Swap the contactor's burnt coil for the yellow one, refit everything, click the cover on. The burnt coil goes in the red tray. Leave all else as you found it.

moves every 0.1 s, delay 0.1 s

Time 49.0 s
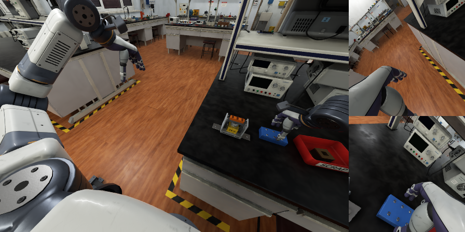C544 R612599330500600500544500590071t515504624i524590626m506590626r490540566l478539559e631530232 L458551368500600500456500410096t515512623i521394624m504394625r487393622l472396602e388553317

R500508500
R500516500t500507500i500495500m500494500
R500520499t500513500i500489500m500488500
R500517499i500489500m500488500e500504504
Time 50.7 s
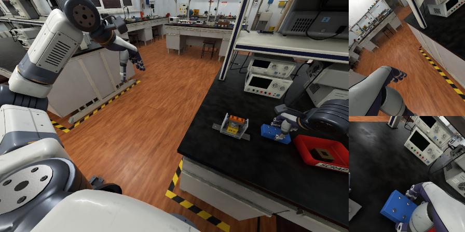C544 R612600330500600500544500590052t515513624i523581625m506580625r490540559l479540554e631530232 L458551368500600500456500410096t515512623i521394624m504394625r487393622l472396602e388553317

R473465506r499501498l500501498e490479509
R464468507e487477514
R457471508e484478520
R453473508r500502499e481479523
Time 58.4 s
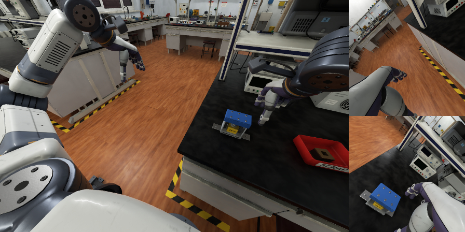C544 R572564323502600500544499590082t515498624i524595625m506595626r490540566l478539560e617506239 L458551368500600500456500410096t515512623i521394624m504394625r487393622l472396602e388553317

hold
hold
hold
hold
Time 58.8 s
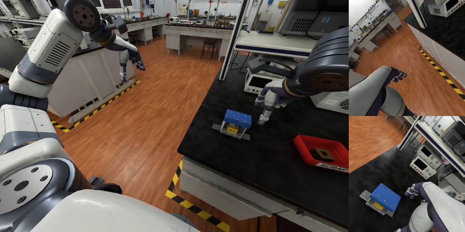C544 R572564323502600500544499590082t515498624i524595625m506595626r490540566l478539560e617506239 L458551368500600500456500410096t515512623i521394624m504394625r487393622l472396602e388553317

hold
hold
hold
hold
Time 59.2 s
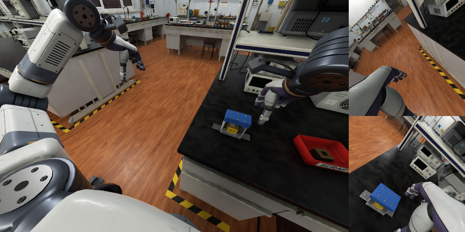C544 R572564323502600500544499590082t515498624i524595625m506595626r490540566l478539560e617506239 L458551368500600500456500410096t515512623i521394624m504394625r487393622l472396602e388553317

done
